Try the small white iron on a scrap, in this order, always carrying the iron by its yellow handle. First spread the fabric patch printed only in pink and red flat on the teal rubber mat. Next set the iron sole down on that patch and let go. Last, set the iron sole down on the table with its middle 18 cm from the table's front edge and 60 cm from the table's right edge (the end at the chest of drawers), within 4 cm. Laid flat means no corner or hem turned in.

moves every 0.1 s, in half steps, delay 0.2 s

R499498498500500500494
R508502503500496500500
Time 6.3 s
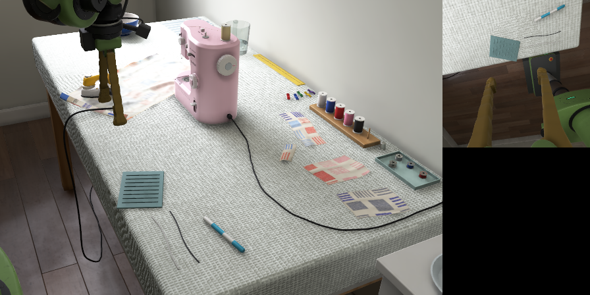C532 R445626488500600500544500410096e395486380

R526506508500488500483
R551514514500480500500
R571520520500472500485
R583524524499468498500
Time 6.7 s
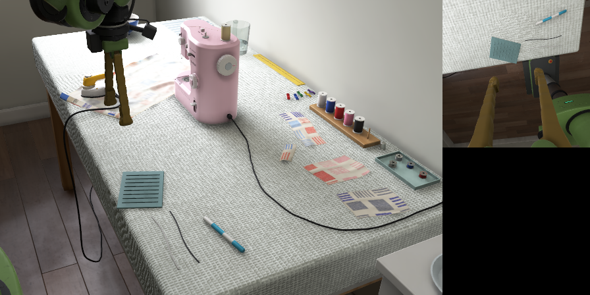C532 R451628489500600500551501414079e398486384

R589526525499466498482
R588524524501464497500
R590526523501464497481
R590526523499466498500
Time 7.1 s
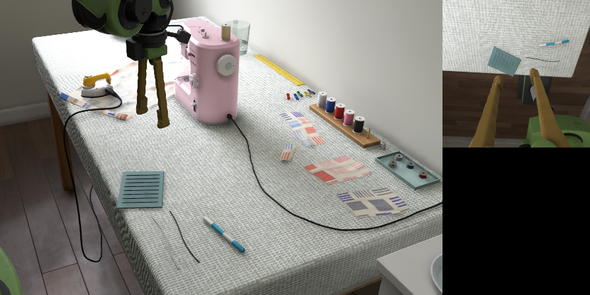C532 R467633494499600500568501427060e405488395

R591526526499466498481
R589524525499464498500
R589524525501464497482
R589526525501466497500
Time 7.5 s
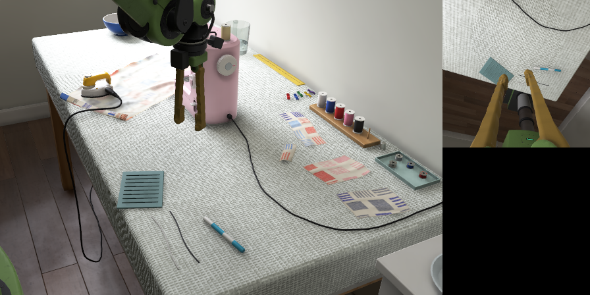C532 R487639500499600500585501447035e416492408

R590526525501464497500
R590524525499464498500
R590524525499466498500
R590526525502466499500
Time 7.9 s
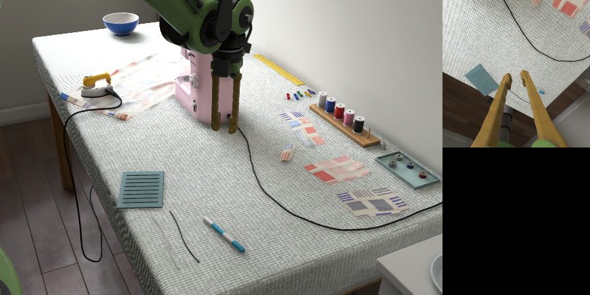C532 R509645507499600500597501474021e432500421

R588526524502466499500
R589524525501464497500
R591526526501464497500
R590526525501464497500
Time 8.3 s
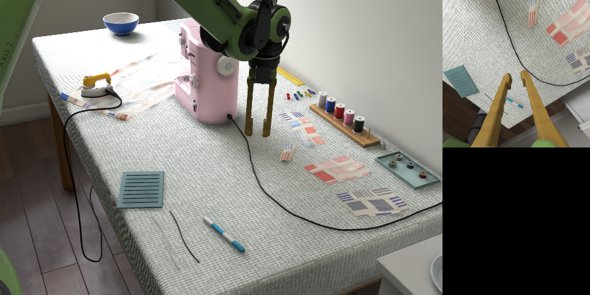C532 R525651512499600500600501496021e442506427

R590526525501466497500
R589524525501466497500
R590524525501464497500
R588526524501466497500
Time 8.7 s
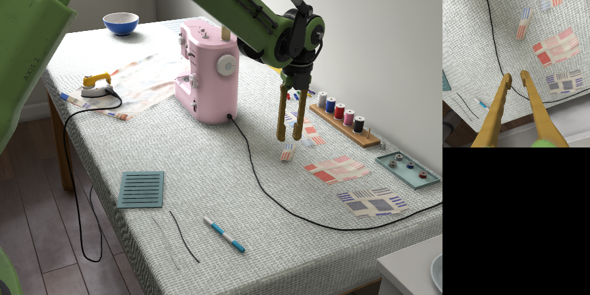C532 R545657518499600500597501522021e454517434

R588524524501466497500
R576520522501470497500
R560518516501476497500
R536508508502486499500
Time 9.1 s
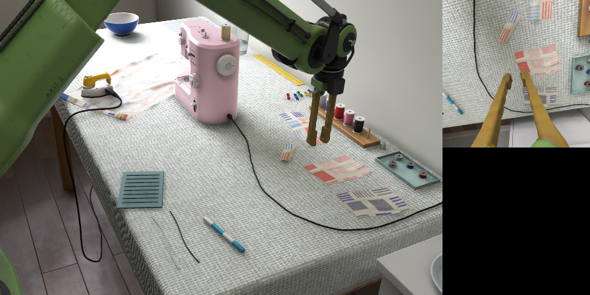C532 R564662524499600500588501547021e466530440

R515502504
hold
hold
R497498499499500498500
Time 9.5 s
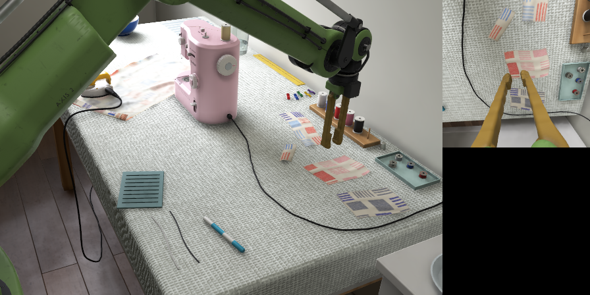C532 R571665526499600500584500554021e472538443

hold
R497500499
R495514498
R491532495
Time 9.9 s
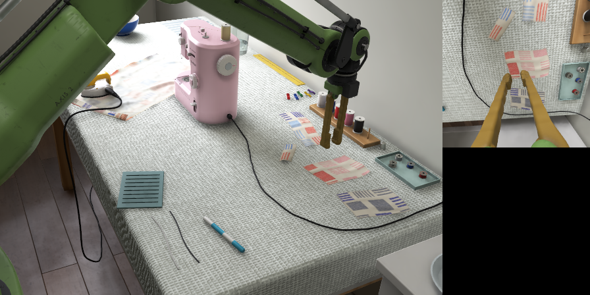C532 R571665526500600500584500554021e471538443

R486546493
R485552491
R486556493
R488554492
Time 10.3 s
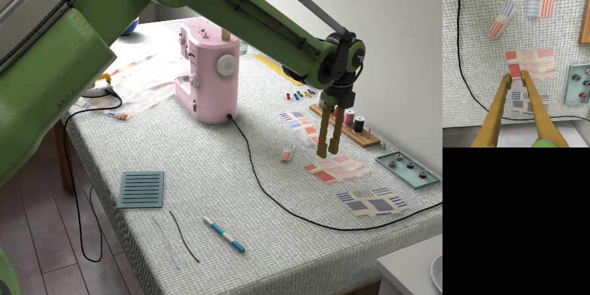C532 R569673525500600500584500554021e472539444

R491542495
R492532497
R495526498
R497520499
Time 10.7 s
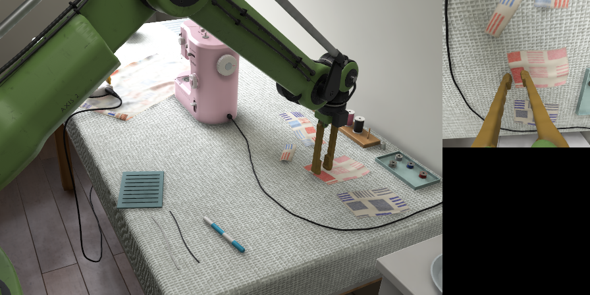C532 R567683523500600500584500554021e474543446

hold
R500506500
hold
hold
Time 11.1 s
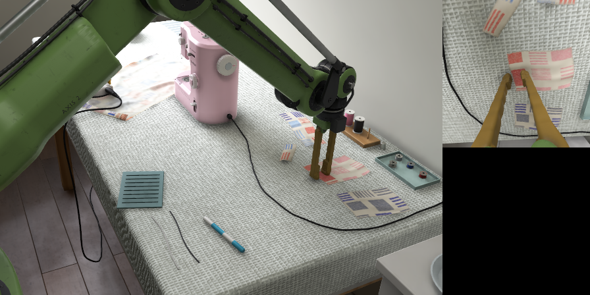C532 R566686523500600500584500554021e475545446

R500504500
R500502500500500500479
hold
hold
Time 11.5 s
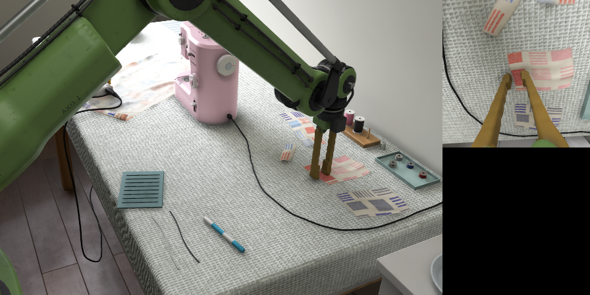C532 R566686523500600500584500554021e475545446

hold
hold
hold
hold
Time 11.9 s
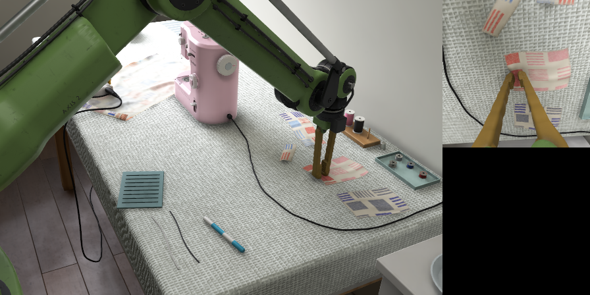C532 R566686523501600500584499554004e475545446

hold
R499498498
R495480498
R490460493
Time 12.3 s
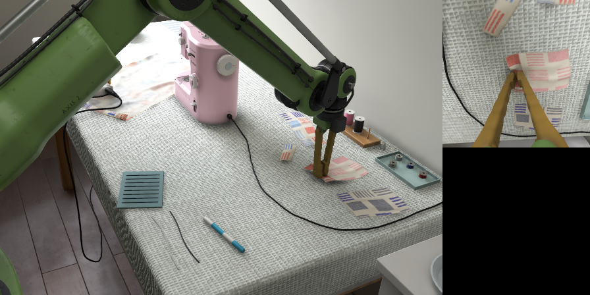C532 R566686523500600500584500554000e475545446

R480444489
R471440485
R462442484
R461452483
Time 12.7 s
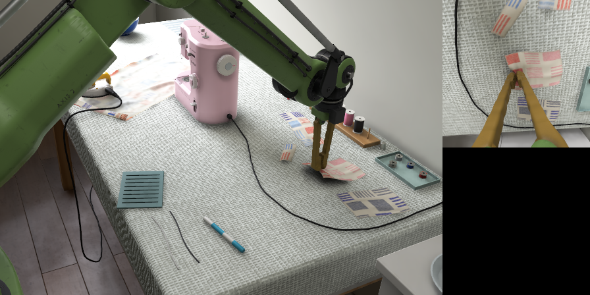C532 R564678522500600500584500554000e472540444

R474472487
hold
hold
hold
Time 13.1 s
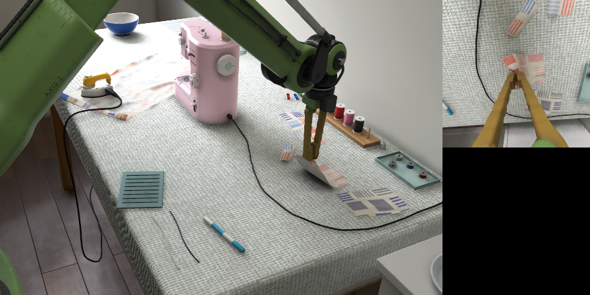C532 R557670519501600500584499554000e466530440

hold
hold
R497496499
hold
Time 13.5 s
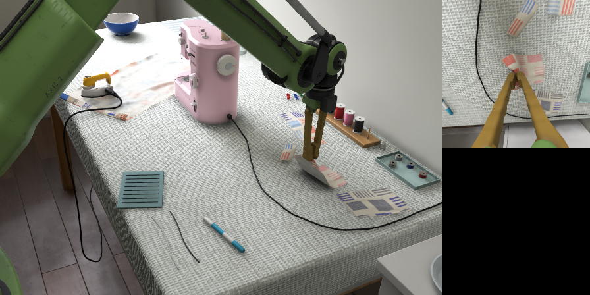C532 R558670519500600500584500554000e466530440

R497496499
hold
hold
hold
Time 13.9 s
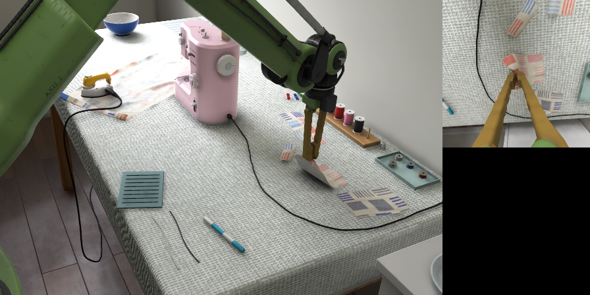C532 R557670519500600500584500554000e466530440

hold
hold
hold
hold
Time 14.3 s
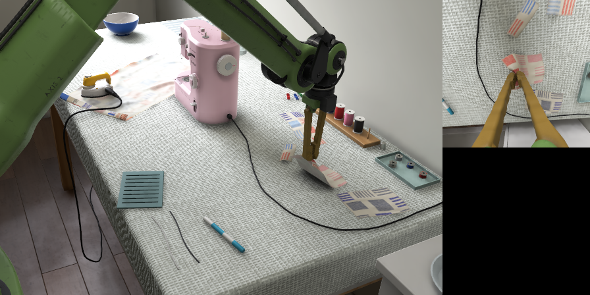C532 R557670519500600500584500554000e466530440

hold
hold
hold
hold
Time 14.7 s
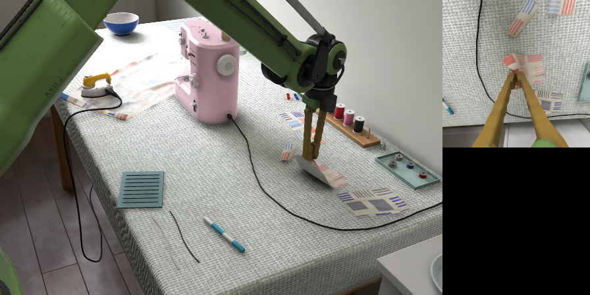C532 R557670519500600500584500554000e466530440

hold
hold
hold
hold
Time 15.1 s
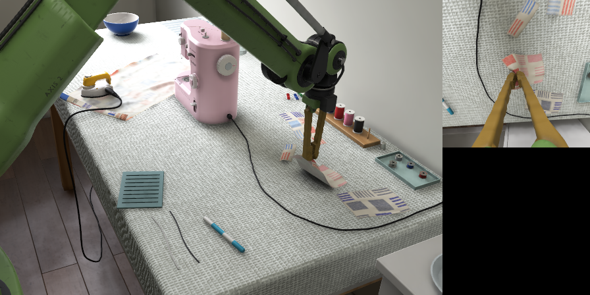C532 R557670519500600500584500554000e466530440

hold
hold
hold
hold
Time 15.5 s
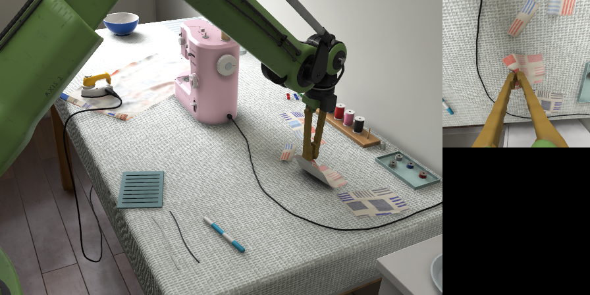C532 R557670519500600500584500554000e466530440

hold
hold
hold
hold
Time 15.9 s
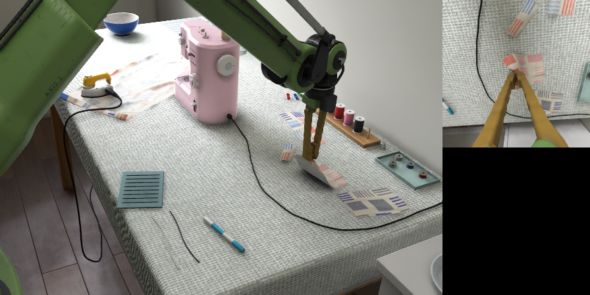C532 R557670519500600500584500554000e466530440

hold
hold
hold
hold
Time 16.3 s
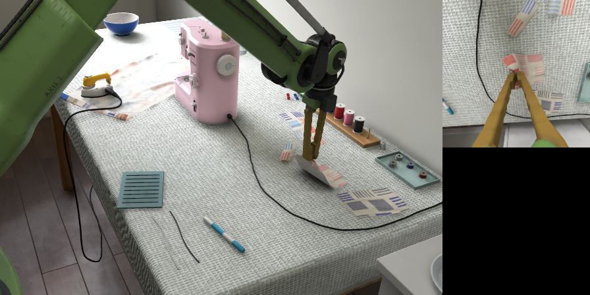C532 R557670519500600500584500554000e466530440

hold
hold
hold
hold
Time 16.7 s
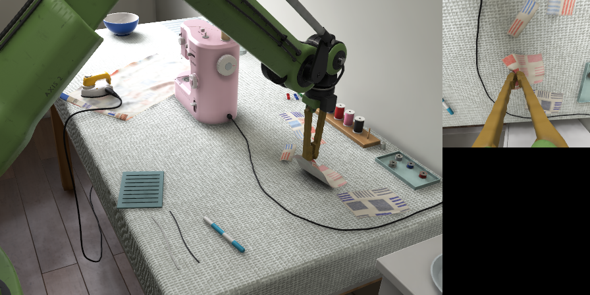C532 R557670519500600500584500554000e466530440

hold
hold
hold
hold
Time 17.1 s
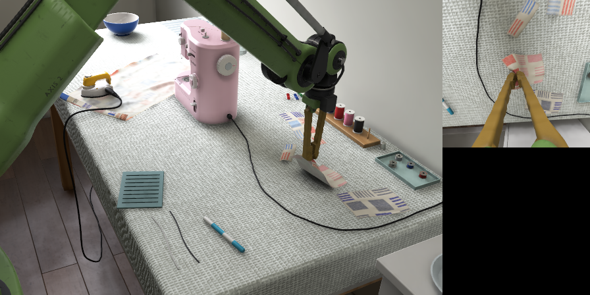C532 R557670519500600500584500554000e466530440

hold
hold
hold
hold
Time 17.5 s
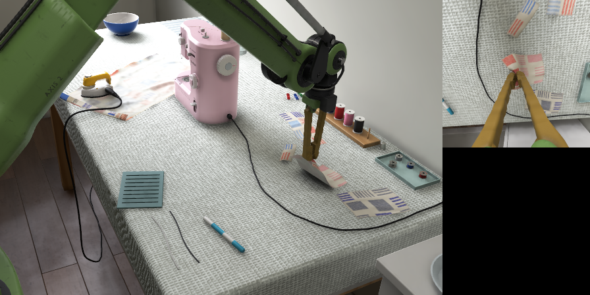C532 R557670519500600500584500554000e466530440

hold
hold
hold
hold
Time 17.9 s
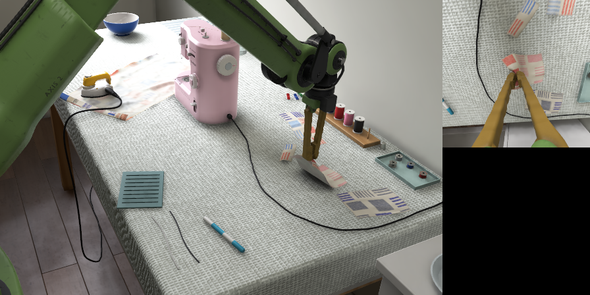C532 R557670519500600500584500554000e466530440

hold
hold
hold
hold
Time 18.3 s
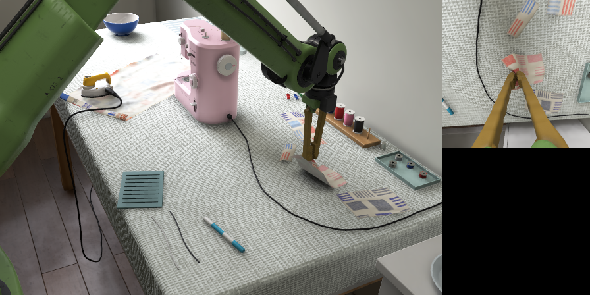C532 R557670519500600500584500554000e466530440

hold
hold
hold
hold
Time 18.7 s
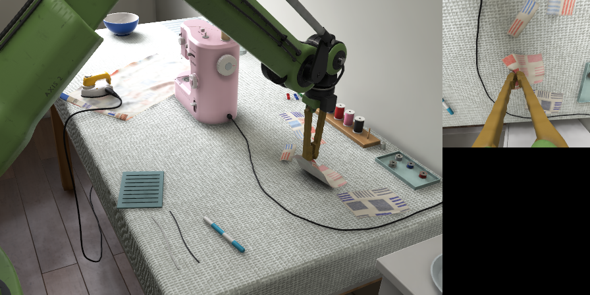C532 R557670519500600500584500554000e466530440

hold
R495496498
R472496491
R447498485500502500500
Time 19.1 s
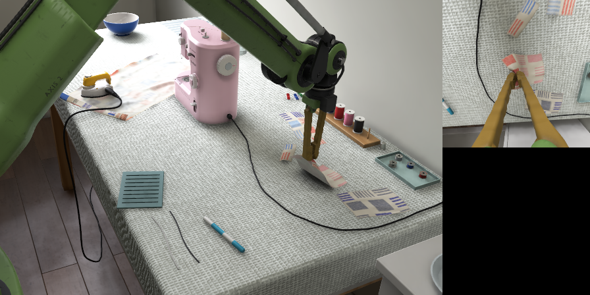C532 R557670519500600500584500554000e466530440

R427496485500512500500
R419496491500524500500
R419496500498532501500
R421498510499536503500
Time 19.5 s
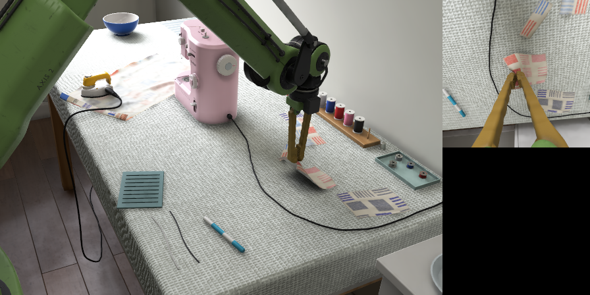C532 R544670515501600500589499547000e459523438

R424498521501538502500
R427498529500538500500
R431498536498538501500
R433498542499538503500
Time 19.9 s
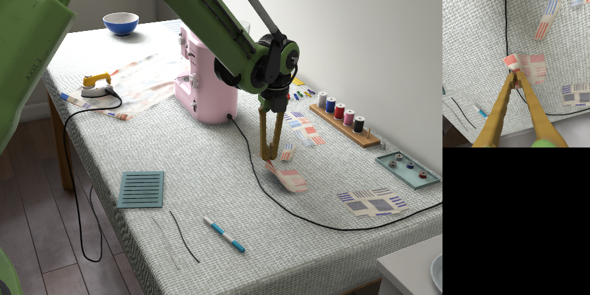C532 R529670518501600500597499524000e453519438

R431498547501532502500
R425498552501522502500
R418498557500512500500
R417496560
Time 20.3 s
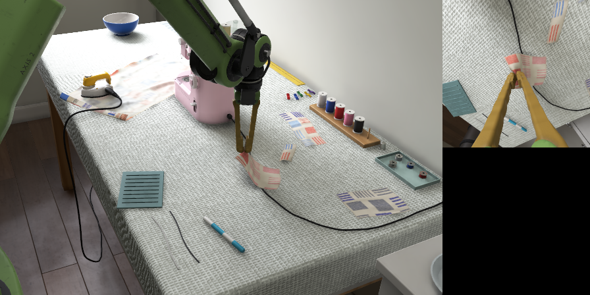C532 R515670527500600500600500500000e447518442

R416496561
R417498558
R417498558
R415498559
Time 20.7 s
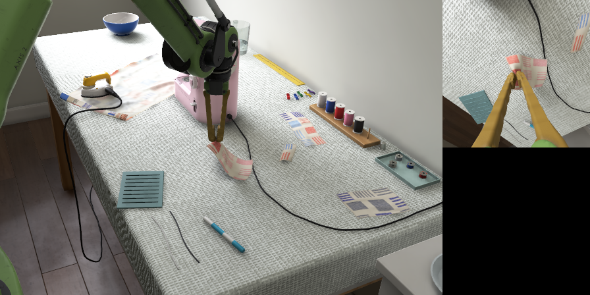C532 R497670539501600499600499496000e439518448

R417498560
R420498556501498502500
R431498547501490502500
R445498538501478502500
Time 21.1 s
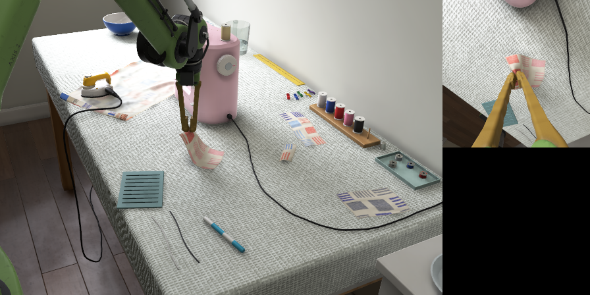C532 R479670552501600499600499496000e431519453

R455498532503470501500
R459498525503466501500
R463498519501462502500
R464498518501462502500
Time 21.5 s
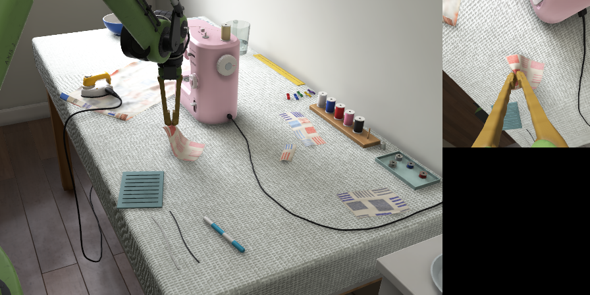C532 R468670559500600500599500513000e426520457

R465498514500462500500
R460498509500462500500
R460498503500460500500
R462498498501460502500
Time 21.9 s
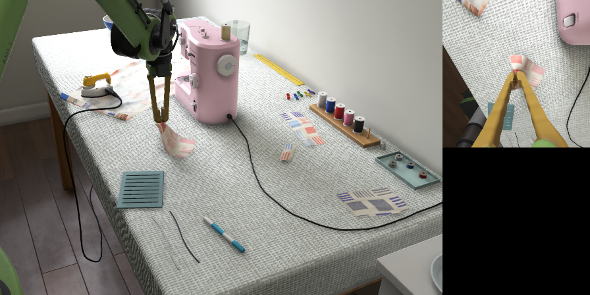C532 R460670563500600500592500540000e422521459

R461498491501462502500
R461498487500462500500
R465498481500462500500
R470498477500462500500
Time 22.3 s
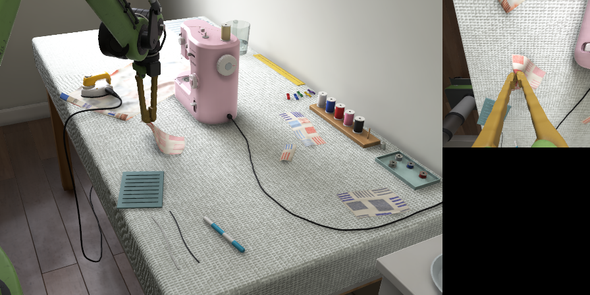C532 R452670562500600500576500565000e419519459

R474498472500462500500
R476498467500462500500
R482498464500462500500
R486498465500462500500
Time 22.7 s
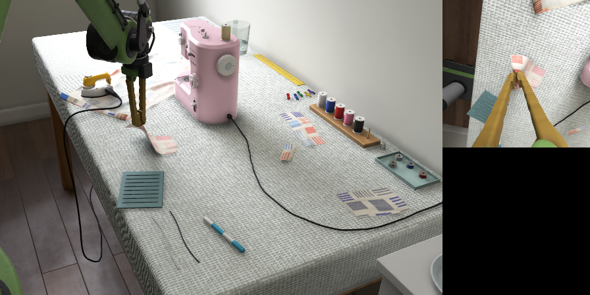C532 R447670556500600500555500584000e416517456

R491498462500462500500
R495498460498462501500
R500498462498462501500
R503498463500462500500
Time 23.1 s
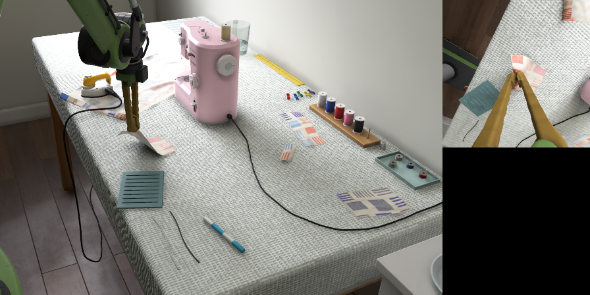C532 R444670547500600500526500597000e415512451

R503496463500462500500
R503498463500462500500
R504500461500462500500
R506498460499464498500
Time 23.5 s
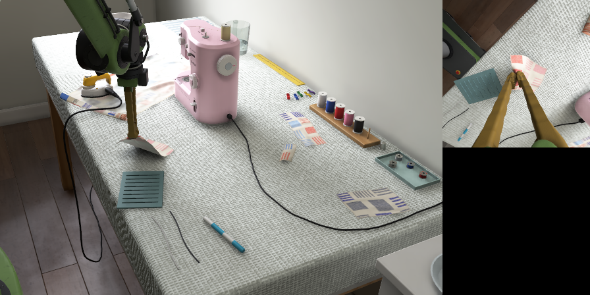C532 R446670541500600500501500600000e415510448

R504498474497478499500
R498498492500492500500
hold
hold
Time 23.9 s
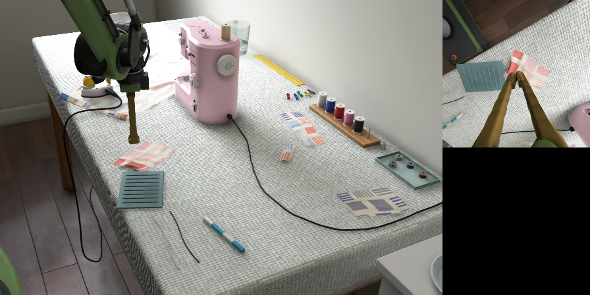C532 R447670535500600500481500598000e415508445

R497508497500514500521
R495516494500528500500
R492518493500534500500
R490518493498534501500
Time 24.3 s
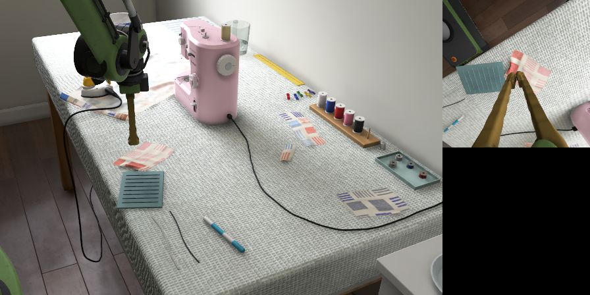C532 R447671534500600501487499599003e416508445

R492520493498534501500
R492518493499534498500
R492518493499534498500
R492518493500534500500
